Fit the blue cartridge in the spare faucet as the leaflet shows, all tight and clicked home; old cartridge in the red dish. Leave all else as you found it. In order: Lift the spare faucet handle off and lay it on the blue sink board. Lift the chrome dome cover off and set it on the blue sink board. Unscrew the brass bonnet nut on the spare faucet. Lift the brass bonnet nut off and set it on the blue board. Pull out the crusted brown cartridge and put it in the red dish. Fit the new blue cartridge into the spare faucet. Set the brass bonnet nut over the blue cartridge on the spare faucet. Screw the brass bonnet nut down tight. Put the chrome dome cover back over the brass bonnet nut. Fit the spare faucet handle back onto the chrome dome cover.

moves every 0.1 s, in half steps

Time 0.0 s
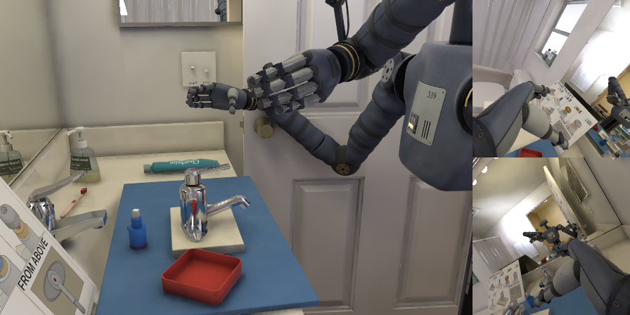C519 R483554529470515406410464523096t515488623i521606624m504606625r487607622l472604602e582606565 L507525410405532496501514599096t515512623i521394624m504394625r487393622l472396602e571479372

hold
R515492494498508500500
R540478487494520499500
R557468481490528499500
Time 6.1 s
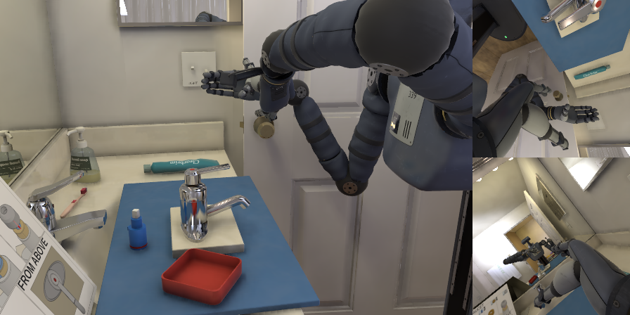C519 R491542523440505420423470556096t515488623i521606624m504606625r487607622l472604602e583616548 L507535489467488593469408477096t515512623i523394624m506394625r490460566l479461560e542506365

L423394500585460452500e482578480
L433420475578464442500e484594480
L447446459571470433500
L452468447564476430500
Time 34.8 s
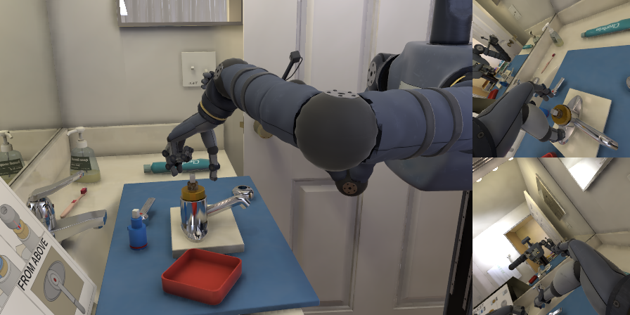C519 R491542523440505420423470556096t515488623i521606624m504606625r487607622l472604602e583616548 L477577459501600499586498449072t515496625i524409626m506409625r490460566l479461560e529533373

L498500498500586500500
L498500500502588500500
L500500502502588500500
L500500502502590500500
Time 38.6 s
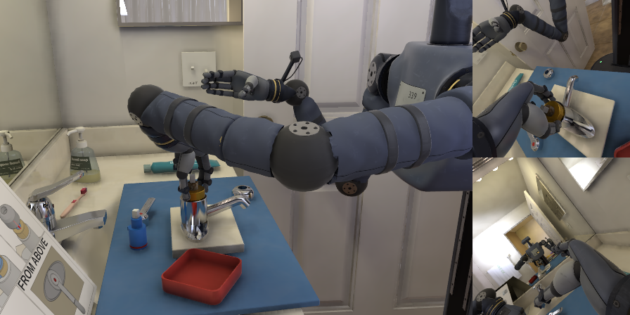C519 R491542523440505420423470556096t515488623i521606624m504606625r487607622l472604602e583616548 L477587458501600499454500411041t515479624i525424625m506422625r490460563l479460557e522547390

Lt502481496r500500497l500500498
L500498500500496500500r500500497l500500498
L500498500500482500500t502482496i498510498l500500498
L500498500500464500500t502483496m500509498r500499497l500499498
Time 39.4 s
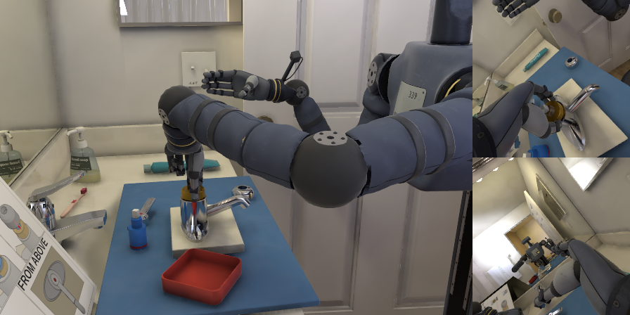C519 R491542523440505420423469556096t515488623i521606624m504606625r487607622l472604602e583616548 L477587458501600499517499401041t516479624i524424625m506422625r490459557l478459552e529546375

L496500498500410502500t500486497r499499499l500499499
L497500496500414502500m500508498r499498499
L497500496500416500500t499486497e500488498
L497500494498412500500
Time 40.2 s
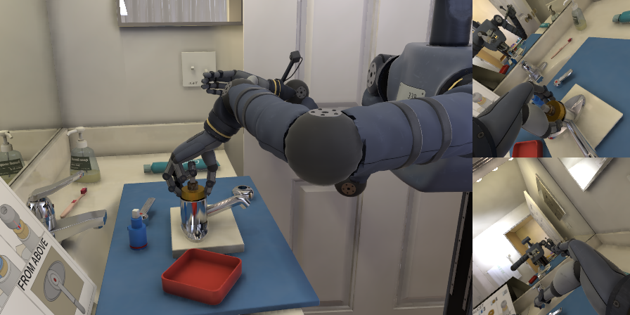C519 R491542524440505420423470556096t515488623i521606624m504606625r487607622l472604602e582616548 L477586459501600501600499497042t518479624i524423626m506422625r490457556l478458551e526540380

L499500492496390499500e468496589
L501500492496390499500e472474593
L501500492496390499500t496484497m500506499e479440600
L503500492496390498500e487430601
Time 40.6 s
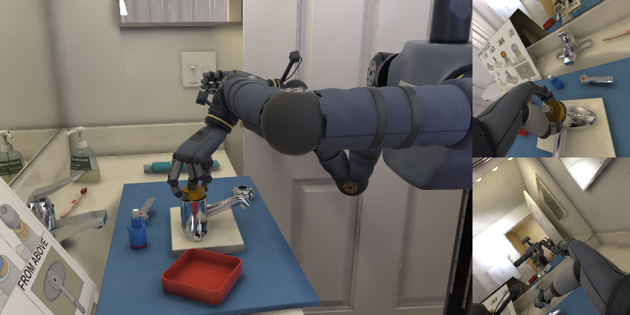C519 R491543523440505420423470556096t515488623i521606624m504606625r487607622l472604602e583616548 L476587459500600502572499570042t517481624i524425626m506423625r490457556l478458551e520534399

L503500490496392498500e498432596
L501500492496392498500e504450591
L501498492496392499500i499508498m500503499e502496581
L503498492496422499500e502512551
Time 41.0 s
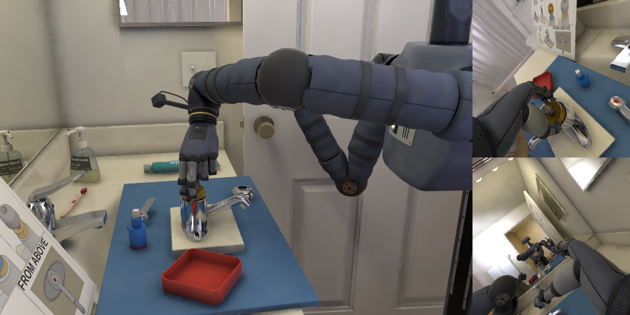C519 R491542524440505420423470556096t515488623i521606624m504606625r487607622l472604602e583616548 L476586459500600501500499600042t513482625i524426626m506425625r490457556l478458551e519525418

L505498493498466498500t502482496
L505498493498492498500
hold
L502498498500500500500
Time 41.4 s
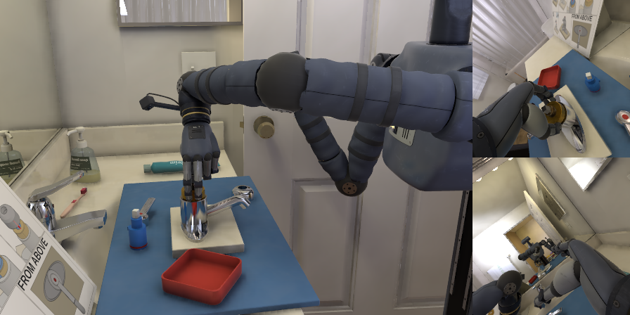C519 R491542523440505420423470556096t515488623i521606624m504606625r487607622l472604602e583616548 L476586459500600501485499599042t514483624i524426625m506425624r490457556l478458551e519526421

hold
hold
Lt503483497m500503500
hold
L500500498500500500500
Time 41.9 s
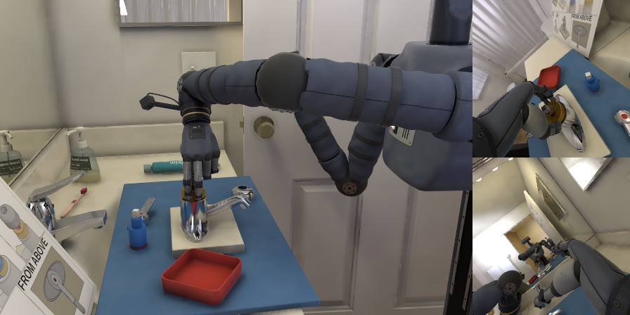C519 R491542523440505420423470556096t515488623i521606624m504606625r487607622l472604602e583616548 L476586459500600501485499599042t514482624i525425625m506424625r490457556l478458551e519526421

hold
Lt503482497i498508499
hold
L500500500500500500500
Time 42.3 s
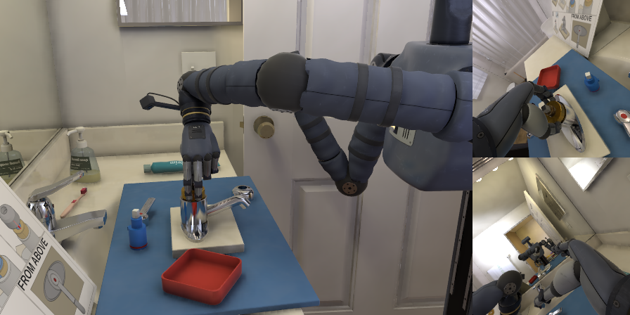C519 R491542523440505420423470556096t515488623i521606624m504606625r487607622l472604602e583616548 L476586459499600501485499599042t514481624i524425625m506424625r490457556l478458551e519526421

hold
L500500498
hold
Lt502488498i499507499
L503500494498502498500t501497500i500502500m500501500
L503498490496506498500t500501500i500499500m500499500
L503498492498512498500t500501500i500497500m500497500
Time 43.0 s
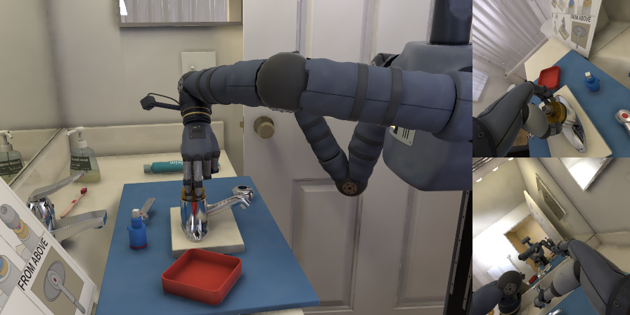C519 R491542523440505420423470556096t515488623i521606624m504606625r487607622l472604602e583616548 L476586459500600500487500599045t515484625i524425625m506424625r490457556l478458551e519526421

L501500494500526500500t499501500i500495500m500495500
L500500498500558500500t499502500i500495500m500495500e504466470
L500500498500586500500t499504499i500495500m500496500r500501502l500500503e510442455
L502498498500598498500r500502506l500501504
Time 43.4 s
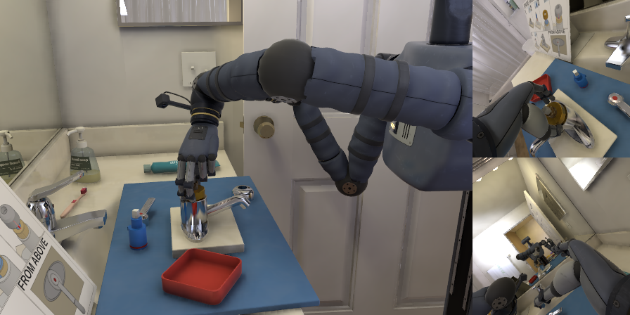C519 R491542523440505420423470556096t515488623i521606624m504606625r487607622l472604602e583616548 L476586458500600500527500596054t515488625i524419625m506418625r490457556l478458551e520519415

L502498498500602498500t500502500r500502505l501503506
L500500500502602500500r501503504l501502503
L500500500502600500500t501499500r500502503l500500502
L502500500502600500500r500501503l500500502
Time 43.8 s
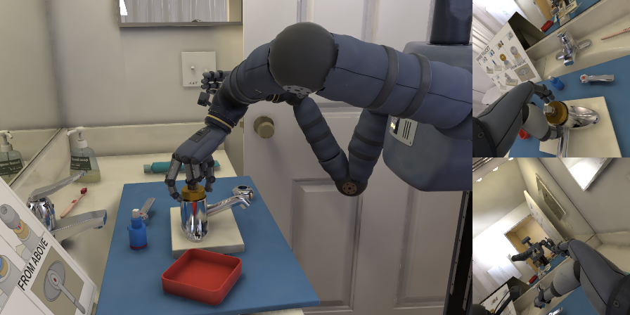C519 R491542523440505420423470556096t515488623i521606624m504606625r487607622l472604602e583616548 L476587458501600500586499551058t515490624i524417625m506417625r490461562l478460556e523515398

L502498500502600500500
L500498500502600500500e527506415
L498500500502598498500r500499501l501500501
L498500498502592500500r500499501
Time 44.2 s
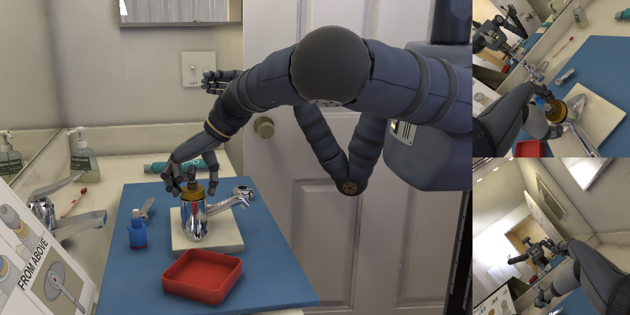C519 R491542523440505420423469556096t515488623i521606624m504606625r487607622l472604602e583616548 L477586458501600499598499478057t515489624i524417625m506417625r490461564l478460558e529516380

L498500498502584500500r500499501
L498500500502578498500r500500501l500501501e512518469
L498500500502572498500r500500501
L498500500502570500500
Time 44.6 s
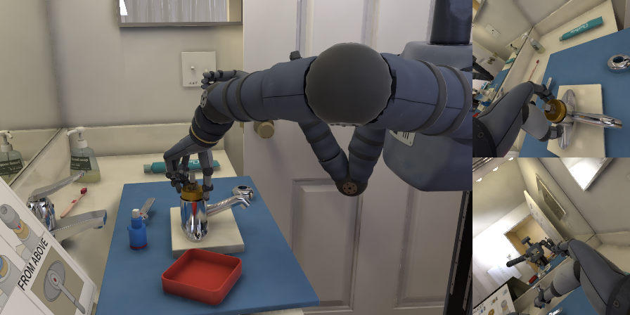C519 R491542523440505420423470556096t515488623i521606624m504606625r487607622l472604602e583616548 L477586458501600499568499427057t515489624i524417625m506417625r490460566l479461559e531521372

L498500502502572500500e491576495
L498500500502578498500e485604506
L500502498500584498500e483600526
L500502498500592500500
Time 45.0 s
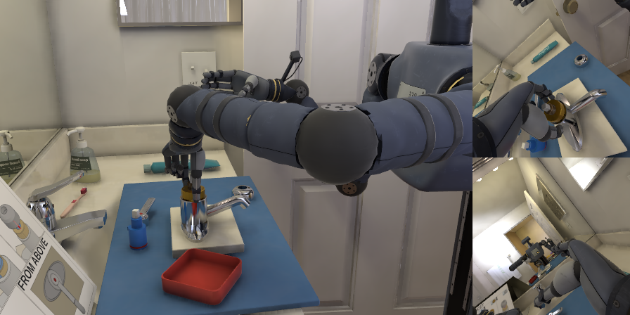C519 R491542523440506420423469556096t515488623i521606624m504606625r487607622l472604602e583616548 L477586458501600500518499402057t515489624i524417625m506417625r490460566l479461560e529539374

L500502502500598500500
L500500502500602500500
L500500502502590500500
L500498502500552500500
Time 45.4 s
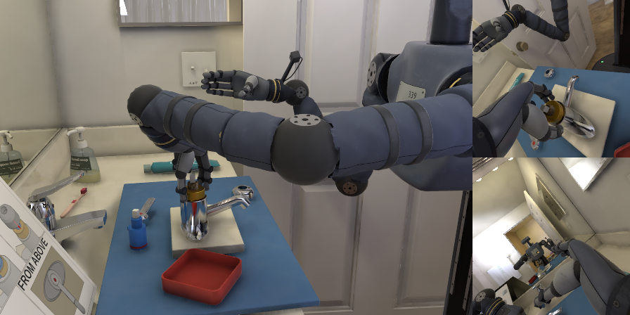C519 R491542523440505420423470556096t515488623i521606624m504606625r487607622l472604602e583616548 L477586458501600501449501414057t515489624i524417625m506417625r490460566l479461560e522544391

hold
hold
hold
hold
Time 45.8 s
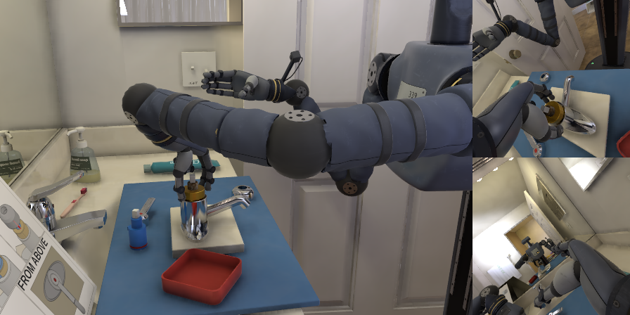C519 R491542523440505420423470556096t515488623i521606624m504606625r487607622l472604602e583616548 L477586458501600500443500418057t515489624i524417625m506417625r490460566l479461560e521544394

L500502500t500498500i500502500m500501500
Lt500495500i500505500m500505500
L500500498500498500500
Lt500495500i500505500m501505500
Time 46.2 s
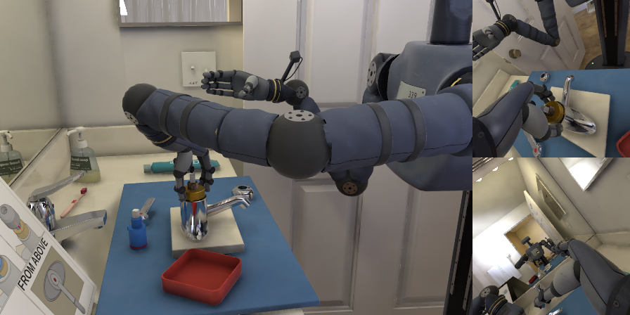C519 R491542523440505420423470556096t515488623i521606624m504606625r487607622l472604602e583616548 L477586458501600500443500418050t515485624i524421625m506420625r490460566l479461560e521544393

L500500498500498500500t500496500i500505500m501500500
L500500498500496500500t500496500i500505500
L500500498500494500500i499500500
L500500498500490500500t500497500
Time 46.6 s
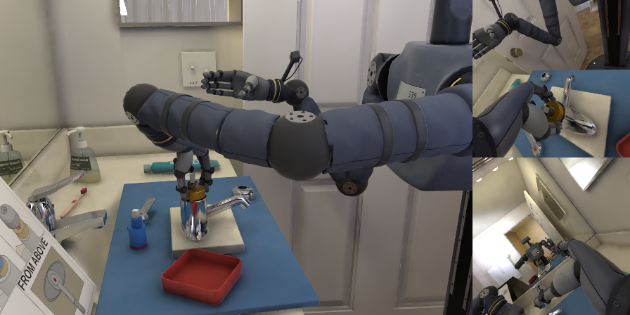C519 R491542523440505420423470556096t515488623i521606624m504606625r487607622l472604602e583616548 L477586458501600500446500416045t515482624i524423626m507420625r490460566l479461560e521544392

L498500498500478500500i499503500m500503500e507496475
L498500500500460500500t500492499i500508499m499506499r500499498l500500498
L498500500500432502500t501487497i499511498m499509498r500500497l501500497
L498500498500406502500t501486497i499510498e533492416
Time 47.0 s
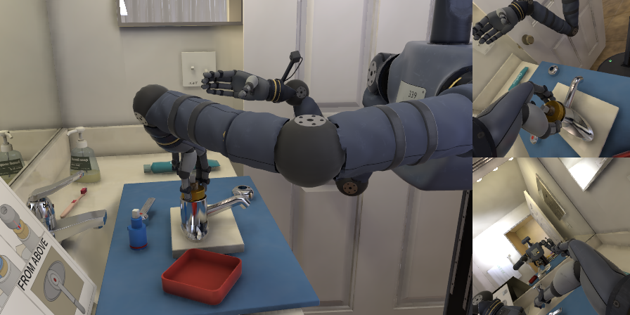C519 R491542523440505420423470556096t515488623i521606624m504606625r487607622l472604602e583616548 L477586458501600499474499404042t516480624i525424625m506421625r490460564l479461558e524544384

L498498498500400502500t501485497i498510498m500508498r500500497l501499497e534472422
L496498498500406500500t500486498r500500497e528454441
L497498496502414500500l501500498
L497498496500420502500i498511499r500500497l500500498
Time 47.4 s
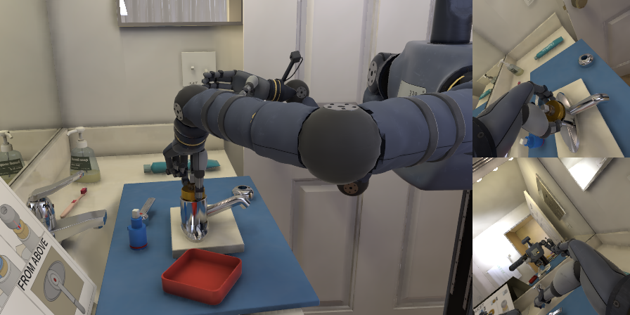C519 R491542523440505420423470556096t515488623i521606624m504606625r487607622l472604602e583616548 L477586458501600500541499409042t516479624i525423625m506421625r490460561l479460555e530536371

L495498495500422502500e507446495
L495500493500420502500t499487497r500499497l500500498
L495500493498418502500
L495500493498416502500t498487497r500499498l500499498
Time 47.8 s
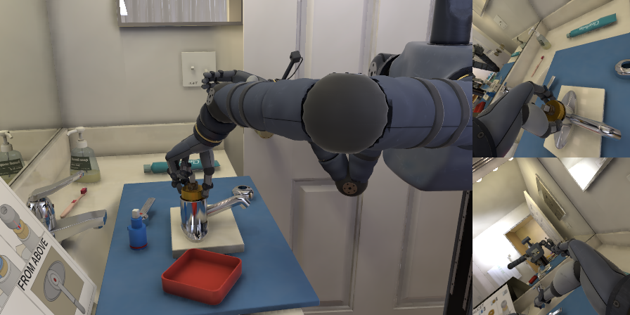C519 R491542524440505420423470556096t515488623i521606624m504606625r487607622l472604602e583616548 L477586459501600500585499447042t517479624i525423626m506421625r490459558l479460553e530528372

L495500491498406500500e477480550
L495500491498396500500e471480569
L495500491496390501500t497486497m500507499r499499499l500499499e467488586
L497500490496388501500e470492591
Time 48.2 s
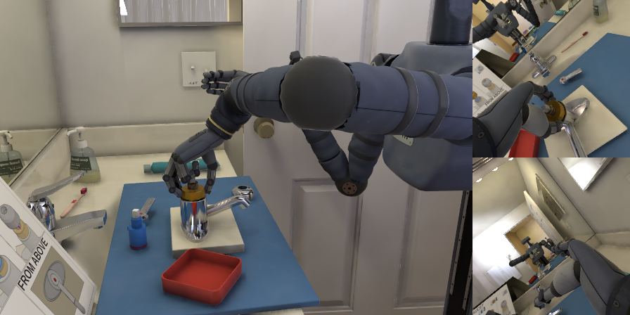C519 R491542524440505420423470556096t515488623i521606624m504606625r487607622l472604602e583616548 L477586459501600501599499517042t518480624i525424626m506423625r490459557l478459551e524524386

L497500490496388499500e474504595
L499500490496388499500t496485497m500505499r500498499e480510594
L501500490496388499500e488496595
L503500490496388499500e497472598
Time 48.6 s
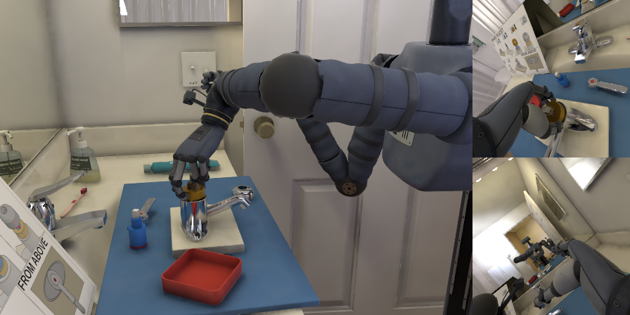C519 R491542524440505420423470556096t515488623i521606624m504606625r487607622l472604602e582616548 L476586459501600501554499584042t517482625i525426626m507424625r490457556l478458551e520525406

L503500490496388499500t496483496i498507498m500503499e500486591
L501498492496394499500e499526570
L501498492498430498500e497530542
L503498492498472500500t503482497i499506499m500501500
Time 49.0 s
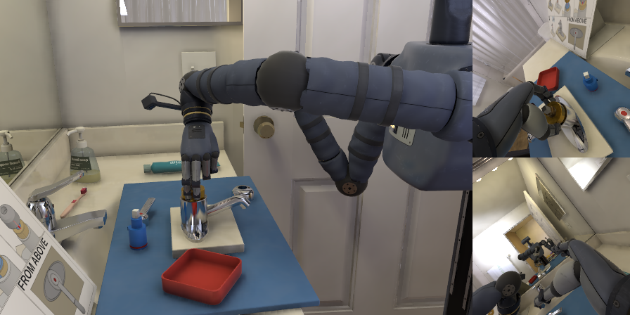C519 R491543524440505420423470556096t515488623i521606624m504606625r487607622l472604602e583616548 L476586459501600500488500599042t511483624i524427625m507425624r490457556l478458551e519526421

hold
hold
L500500498500500500500t504481497
L500500498
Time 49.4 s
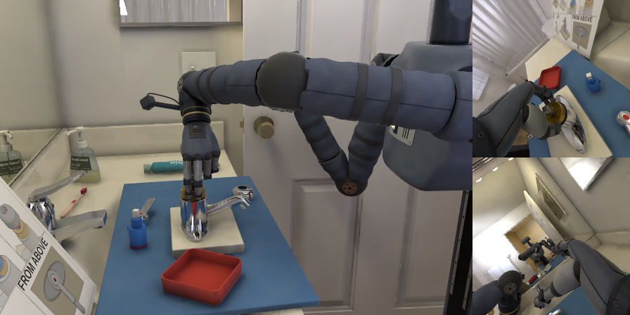C519 R491542524440505420423470556096t515488623i521606624m504606625r487607622l472604602e583616548 L476586459500600500485500599042t513483624i524426625m507425625r490457556l478458551e519526421

Lt504481497
Lt504482497
hold
L500500498500500500500i498507499
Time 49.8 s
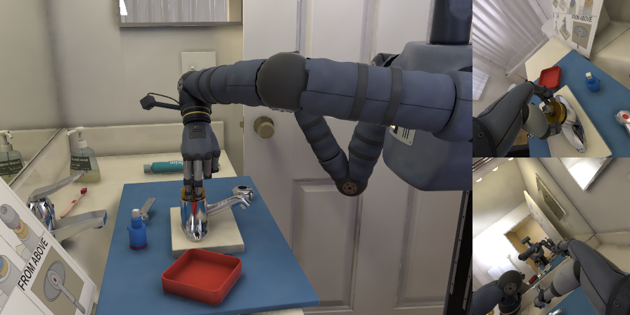C519 R491542523440505420423470556096t515488623i521606624m504606625r487607622l472604602e583616548 L476586459500600500485500599042t514482624i524426625m507425625r490457556l478458551e519526421

hold
hold
hold
L501500494t503485498i499507499
L501498492500504498500t501495500i500503500m500501500
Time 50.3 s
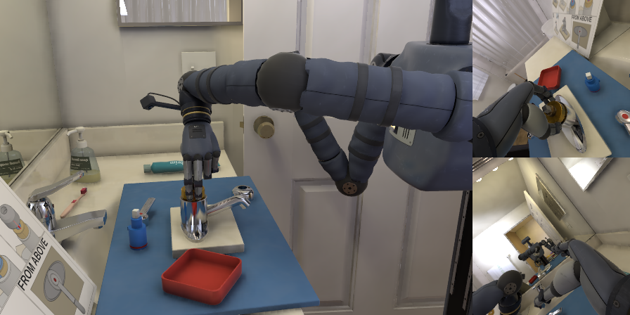C519 R491542523440505420423470556096t515488623i521606624m504606625r487607622l472604602e583616548 L476586459500600500486500599043t514482624i523425625m506424625r490457556l478458551e519526421

L501498492498512498500t500501500i500499500m500499500
L501500492498524500500t500501500i500497500m500497500
L501500496500554500500t499501500i500496500m500496500e503464474
L500500498500584498500t499501500i500495500m500495500e508448457
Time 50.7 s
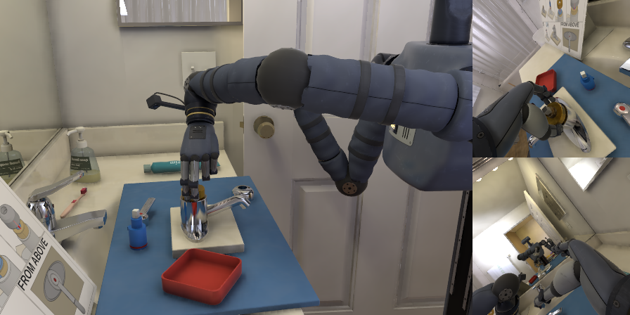C519 R491542523440505420423470556096t515488623i521606624m504606625r487607622l472604602e583616548 L476586458500600500507500600050t515487625i523423625m506422625r490457556l478458551e520523418

L502498496500598498500t499503499i500494500m500495500r500501502l500501501
L502498498502602500500t500503499r500502506l501502505
L500498498502602500500t500502500r500502504l500501504
L500498500500600500500t501500500r500502506l501501506
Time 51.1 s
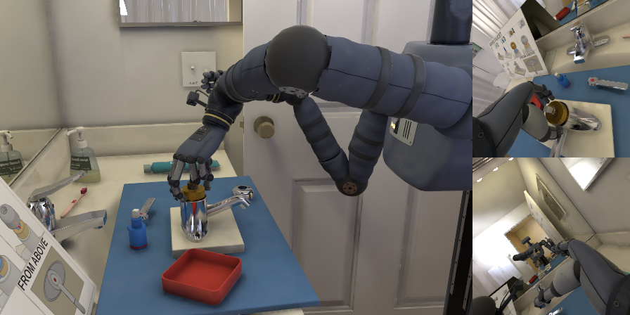C519 R491542523440505420423470556096t515488623i521606624m504606625r487607622l472604602e583616548 L477586458501600500574500568058t514490624i523417625m506417625r490459560l478460554e522516402

L500500500500600500500r500501505
L500500500502600500500r500501505l501501504e523502412
L500500500502600498500r500500502l500500502
L500498498502600498500r500500501e528512421
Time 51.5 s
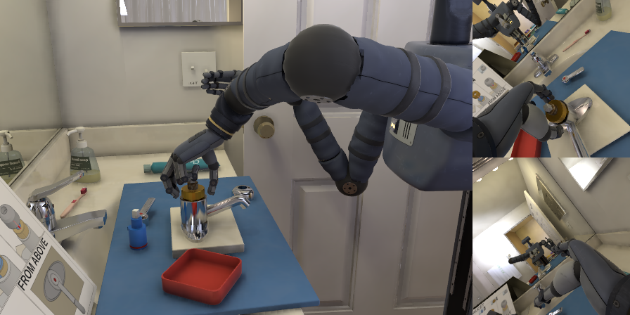C519 R491542523440505420423470556096t515488623i521606624m504606625r487607622l472604602e583616548 L477586458501600499600499499057t515489624i523417625m506417625r490460565l479461559e527516384

L500500500502592500500
L498500500502584500500
L498500500502578498500
L498498500502572498500
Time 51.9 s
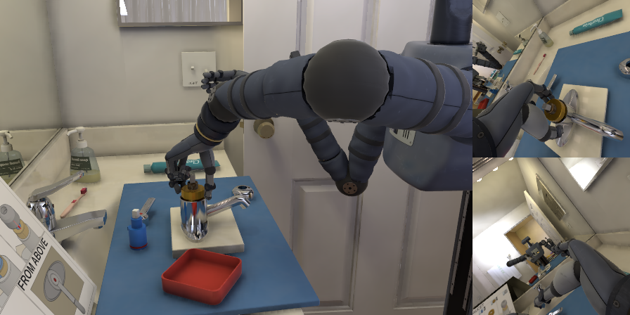C519 R491542523440505420423470556096t515488623i521606624m504606625r487607622l472604602e583616548 L477586458501600499578499438057t515489624i523417625m506417625r490460566l478461559e531520373

L498500500502570498500
L498500500502572500500e493570493
L498500500502578500500e487598504
L498502498500582500500e480594528
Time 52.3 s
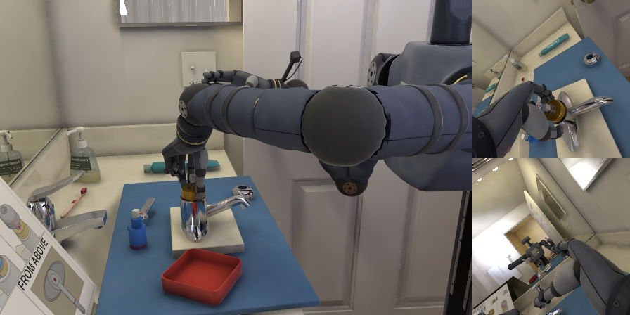C519 R491542523440505420423470556096t515488623i521606624m504606625r487607622l472604602e582616548 L477586458500600499535499406057t515489624i523417625m506417625r490460566l478461559e530534372

L500502498500590498500
L500500500500598498500
L500500502502602500500
L502500502502594500500
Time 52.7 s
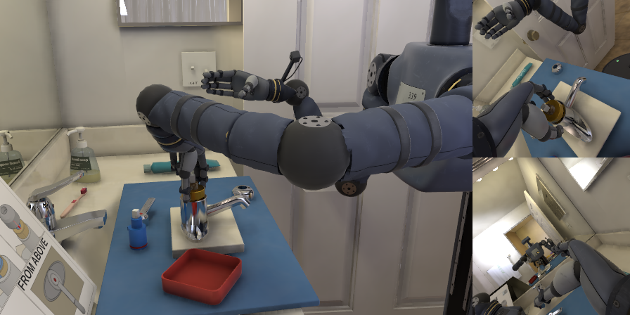C519 R491542523440505420423470556096t515488623i521606624m504606625r487607622l472604602e582616548 L476586458501600500465500406057t515489624i523417625m506417625r490460566l478461559e523544386

L502500500500556500500
L500500500
L500500498498502502500
hold
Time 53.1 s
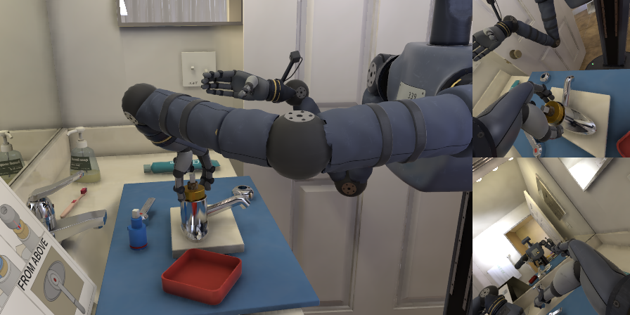C519 R491542523440505420423470556096t515488623i521606624m504606625r487607622l472604602e582616548 L477586458501600500443501418057t515489624i523417625m506417625r490460566l478461559e521544393

Lt500494500i500505500m500505500
hold
Li500505500m500505500
Lt500496500i500505500m500499500
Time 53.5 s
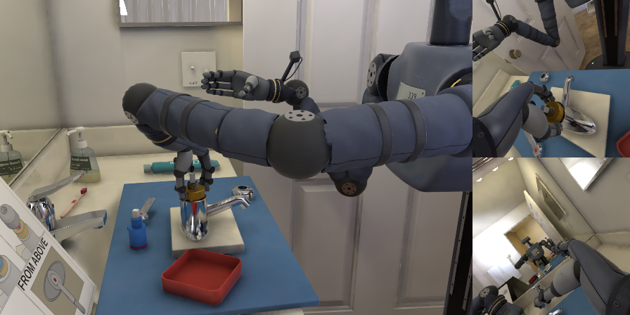C519 R491542523440505420423470556096t515488623i521606624m504606625r487607622l472604602e582616548 L477586458501600500443500418048t515484624i523422625m506420625r490460566l478461559e521544393

L498500500500498500500t500496500i500505500m500499500
Li501500500
L498500498500496500500t500497500
L500500498500492500500t500499500i500502500m500501500
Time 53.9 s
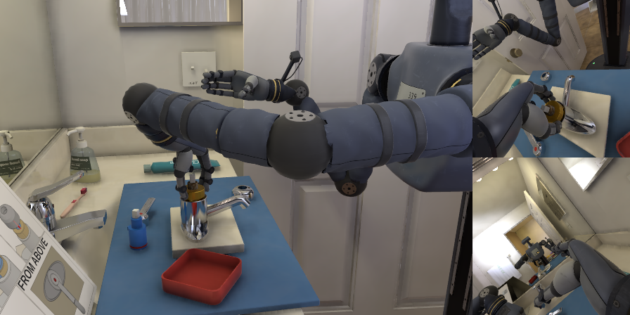C519 R491542523440505420423470556096t515488623i521606624m504606625r487607622l472604602e582616548 L477586458501600500445500416045t515481624i524422626m506419625r490460566l478461559e521544393

L500500500500488500500t500494499i499506499m500504499r500500499l500500499
L500500500500476500500t501488498i499509499m500507499r500500497l501500497e508494473
L500500500500458500500t501485497i499509499m500508499
L498500498500430502500r500500497
